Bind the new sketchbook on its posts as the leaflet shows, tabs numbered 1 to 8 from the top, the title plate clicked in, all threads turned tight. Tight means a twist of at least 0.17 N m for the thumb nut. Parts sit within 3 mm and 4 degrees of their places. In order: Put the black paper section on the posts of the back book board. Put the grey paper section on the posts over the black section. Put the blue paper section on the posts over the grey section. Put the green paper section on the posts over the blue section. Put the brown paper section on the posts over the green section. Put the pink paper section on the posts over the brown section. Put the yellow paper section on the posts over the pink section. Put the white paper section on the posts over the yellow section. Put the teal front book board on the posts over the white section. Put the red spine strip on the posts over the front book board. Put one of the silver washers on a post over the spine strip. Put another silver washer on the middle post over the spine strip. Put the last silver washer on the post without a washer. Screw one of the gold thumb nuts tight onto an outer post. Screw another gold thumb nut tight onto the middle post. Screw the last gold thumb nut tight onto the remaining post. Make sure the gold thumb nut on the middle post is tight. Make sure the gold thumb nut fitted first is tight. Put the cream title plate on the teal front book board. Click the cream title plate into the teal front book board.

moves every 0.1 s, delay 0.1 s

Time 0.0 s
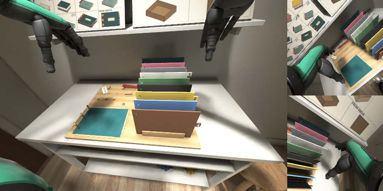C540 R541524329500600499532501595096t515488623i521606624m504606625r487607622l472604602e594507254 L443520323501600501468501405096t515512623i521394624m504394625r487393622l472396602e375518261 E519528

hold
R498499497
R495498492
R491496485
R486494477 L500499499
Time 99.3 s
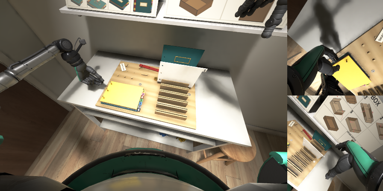C557 R566527327500600499502501600096t515488623i521606624m504606625r487607622l472604602e622519253 L436608350579556477554417485016t515468624i524437625m507437625r490459566l479461559e386553274 E501552

L509490502514504492500
L510490501515505491500
L510489502516505491500e489495485
L510489503516504491500
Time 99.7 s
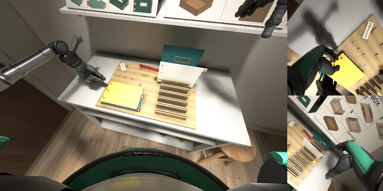C557 R566527327500600499502501600096t515488623i521606624m504606625r487607622l472604602e622519253 L440604351584551483543417465016t515468624i524437625m507437625r490459566l479461559e382553268 E501552

L511489502516504491500
L511490502516505491500
L510490503516505491500
L510490503516504491500
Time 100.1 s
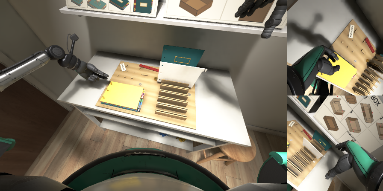C557 R566527327500600499502501600096t515488623i521606624m504606625r487607622l472604602e622519253 L444599352589544488530424443016t515468624i524437625m507437625r490459566l479461559e379552263 E501552

L511489503516504491500
L513490502516505491500
L516491503516505491500
L521493503516504491500
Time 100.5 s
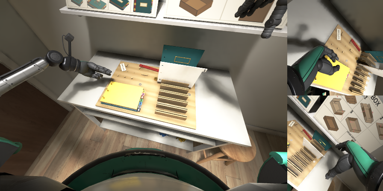C557 R566527327500600499502501600096t515488623i521606624m504606625r487607622l472604602e622519253 L449595354593535491517437425016t515468624i524437625m507437625r490459566l479461559e379554259 E501552

L529495504516504491500
L537497504516504491500
L545500505516504491500
L550502505515504492500e523529511
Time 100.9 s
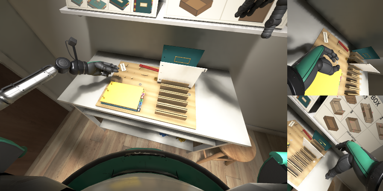C557 R566527327500600499502501600096t515488623i521606624m504606625r487607622l472604602e622519253 L463593356596526492505455411016t515468624i524437625m507437625r490459566l479461559e384564261 E501552

L553503505515505492500e528530513
L554502505515505492500
L554502505515504491500
L553503505515504491500
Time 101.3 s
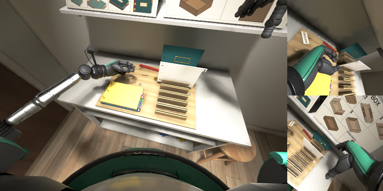C557 R566527327500600499502501600096t515488623i521606624m504606625r487607622l472604602e622519253 L485593358598516489494476403016t515468624i524437625m507437625r490459566l479461559e398577266 E501552

L552503505515504492500
L551502504514503493500
L544502502510502495500
L534502499505501497500
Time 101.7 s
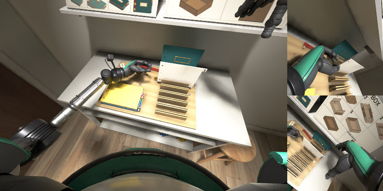C557 R566527327500600499502501600096t515488623i521606624m504606625r487607622l472604602e622519253 L507595360599508486486497401016t515468624i524437625m507437625r490459566l479461559e419589268 E501552

L523501498502500499500
L516500497
L508500498
hold
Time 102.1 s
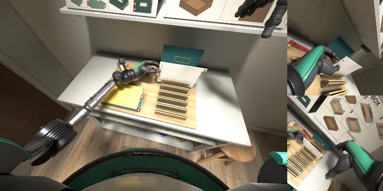C557 R566527327500600499502501600096t515488623i521606624m504606625r487607622l472604602e622519253 L517595359599507486486500401016t515468624i524437625m507437625r490459566l479461559e424590269 E501552

hold
hold
hold
L499500500
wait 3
L500500500
hold
hold
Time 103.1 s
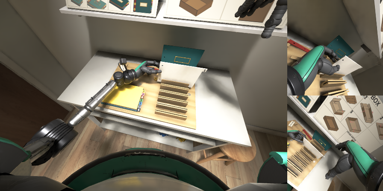C557 R566527327500600499502501600096t515488623i521606624m504606625r487607622l472604602e622519253 L517595359599507486486500401016t515468624i524437625m507437625r490459566l479461559e424590269 E501552

Lt500497500i500503500m500503500
Lt500495500i500505500m500505500
Li500505500m500505500
Lt500496500i500506500m500505500
Lt500496500i500506500m500505500
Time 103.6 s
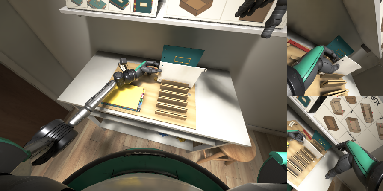C557 R566527327500600499502501600096t515488623i521606624m504606625r487607622l472604602e622519253 L517595359599507486486500401005t515464624i524443626m507443625r490459566l479461559e424590269 E501552

Lt500496500i500506500m500506500
L500499500t500495500m500505500
L498494500t502481493i498510496m499509495r500500499l500500499
L496487501t505463479i495518490m498517488r500500497l500500497e489494505
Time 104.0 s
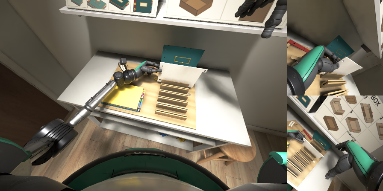C557 R566527327500600499502501600096t515488623i521606624m504606625r487607622l472604602e622519253 L517595359599507486486500401000t515461625i524448626m507447626r490459566l479461559e423590269 E501552

L491478503t509452464i493525484m497524482
L483474504t508453466i493525485r500500497l501500497
L469480507i492527485m498524484r500500497
L456490511i493527485l501499498
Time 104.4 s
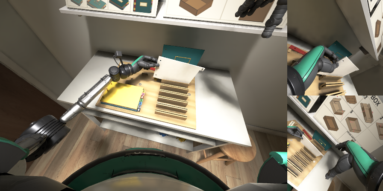C557 R566527327500600499502501600096t515488623i521606624m504606625r487607622l472604602e622519253 L509586361599507486486500401000t515459623i524447625m506447625r490460562l479461556e416586271 E501552

L449498513t509454467r500500497l500500498
L447499513500500500500
L448500513r500499497l500500498e485492499
L448500513
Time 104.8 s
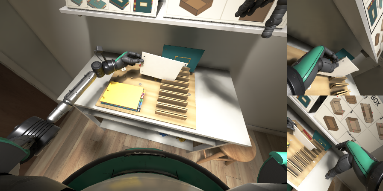C557 R566527327500600499502501600096t515488623i521606624m504606625r487607622l472604602e622519253 L487585367599507487486500401000t515459624i524448626m506447625r490459559l479460553e409583269 E501552

L448499514
L449500513r499499498l500499499
L452500510497500501500
L459501505493500502500
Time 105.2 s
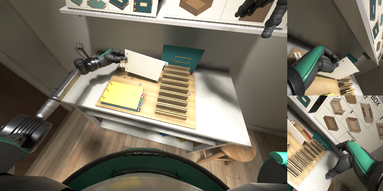C557 R566527327500600499502501600096t515488623i521606624m504606625r487607622l472604602e622519253 L466585372599508486486499401000t515459623i524448626m506447625r490458556l478459552e405580271 E501552

L472502497487500502500r500499499l500499499
L485502490483500503500
L491502487482501504500e477484493
L492503487482501504500
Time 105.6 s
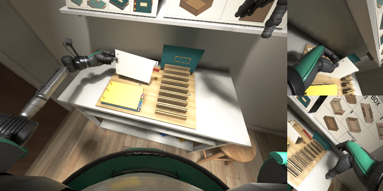C557 R566527327500600499502501600096t515488623i521606624m504606625r487607622l472604602e622519253 L457586369598508485487477404000t515459623i524448626m506447625r490457556l478458551e397574268 E501552

L491503488481500504500
L491503487481500504500
L490503487482500504500
L491505488482501504500
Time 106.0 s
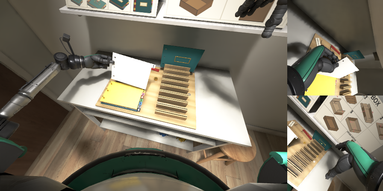C557 R566527327500600499502501600096t515488623i521606624m504606625r487607622l472604602e622519253 L453587363598509482489451414000t515459623i524448626m506447625r490457556l478458551e389568266 E501552

L491507488482501504500
L491509488482501504500
L491509488482500505500
L490509488481500505500
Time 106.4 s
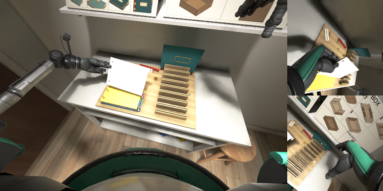C557 R566527327500600499502501600096t515488623i521606624m504606625r487607622l472604602e622519253 L449591358597510479492429430000t515459623i524448626m506447625r490457556l478458551e386563266 E501552

L491510488482501504500
L491511488482501504500
L492512489482500504500
L492513490482500504500i492528484
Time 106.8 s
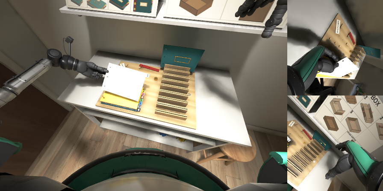C557 R566527327500600499502501600096t515488623i521606624m504606625r487607622l472604602e622519253 L446595354597510477496415448000t515459624i524448626m506447625r490457556l478458551e386561267 E501552

L493515490482501504500
L493516490481501504500
L494517492481500504500e507498511
L495517494482500504500
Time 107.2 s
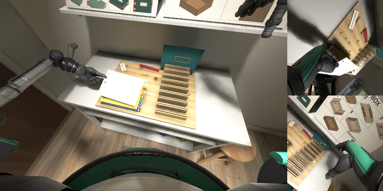C557 R566527327500600499502501600096t515488623i521606624m504606625r487607622l472604602e622519253 L443603349596508474502403477000t515459624i524448626m506447625r490457556l478458551e388560271 E501552

L497518496484501504500
L499519498485501503500
L500514500489500502500
L500509500493500502500
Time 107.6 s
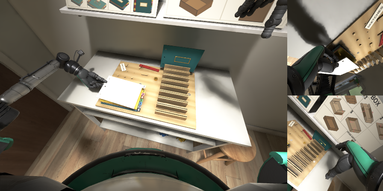C557 R566527327500600499502501600096t515488623i521606624m504606625r487607622l472604602e622519253 L442610348596506472506400498000t515459624i524448626m506447625r490457556l478458551e393562277 E501552

hold
hold
hold
hold
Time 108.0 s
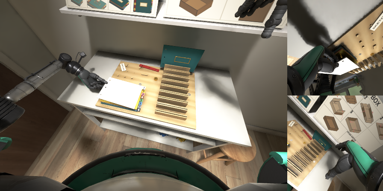C557 R566527327500600499502501600096t515488623i521606624m504606625r487607622l472604602e622519253 L442611348596507472507400500000t515459624i524449625m506447625r490457556l478458551e394562278 E501552

hold
hold
L501501500499498500500
L501502499498496501500
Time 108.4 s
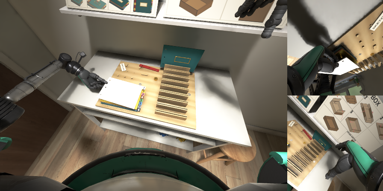C557 R566527327500600499502501600096t515488623i521606624m504606625r487607622l472604602e622519253 L442611348596507473507400501000t515459624i524449625m506447625r490457556l478458551e394562278 E501552

L500501499499495505500
L500500499501495510500
L501499499502497515500
L501498499503499518500
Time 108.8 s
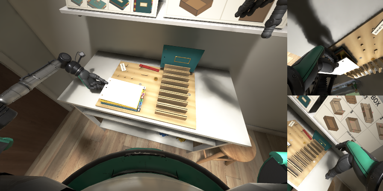C557 R566527327500600499502501600096t515488623i521606624m504606625r487607622l472604602e622519253 L442612348596517479517402501000t515459624i524448625m506447625r490457556l478458551e391561275 E501552

L501497500505500519500
L501498500505500519500
L501498499504500518500
L501497500504500516500i492529482
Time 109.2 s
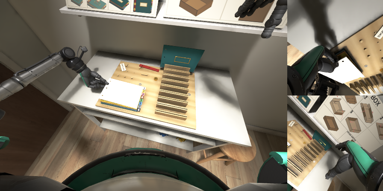C557 R566527327500600499502501600096t515488623i521606624m504606625r487607622l472604602e622519253 L442612348587546481546411496000t515458623i524448626m506446626r490457556l478458551e387556274 E501552

L501498500503500512500
L501499500502500508500t510456468m497526482
L500500500501500504500
hold
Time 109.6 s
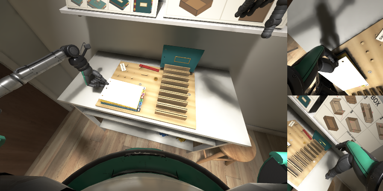C557 R566527327500600499502501600096t515488623i521606624m504606625r487607622l472604602e622519253 L442612348580557483557418493000t515457623i524447626m507446626r490457556l478458551e387554275 E501552

hold
Lt509457469
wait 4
L501500499
L501500499500501501500
L501502500t510457470m497527481
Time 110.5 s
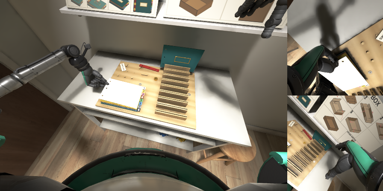C557 R566527327500600499502501600096t515488623i521606624m504606625r487607622l472604602e622519253 L442612348580557482557418493000t515457623i524447626m507446626r490457556l478458551e387555275 E501552

L501504500
L500504500
L500504500
hold
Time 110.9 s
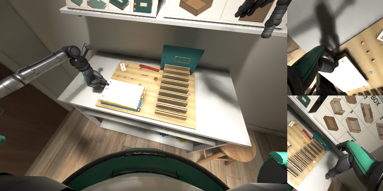C557 R566527327500600499502501600096t515488623i521606624m504606625r487607622l472604602e622519253 L443614348580557482556418493000t515457623i524447626m506446626r490457556l478458551e388555275 E501552

hold
hold
Lt510457471i492531481m497528480
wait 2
L499500500t505476488i496517492m498515491
L497499500t499500500i499500500m499500500
L494499501t499501500i499499500m498499500
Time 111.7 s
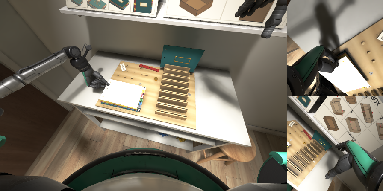C557 R566527327500600499502501600096t515488623i521606624m504606625r487607622l472604602e622519253 L442614348580557481556418493000t516458623i526446626m510446626r490457556l478458551e388555275 E501552

L490498503500500500500t499501500i499499500m497499500
L487493504t500500499i499499499m499499499
L486488503t500501499i499498499m500498499e495491499
L489486503t500507500i499492499m500493499r500500503l500501503
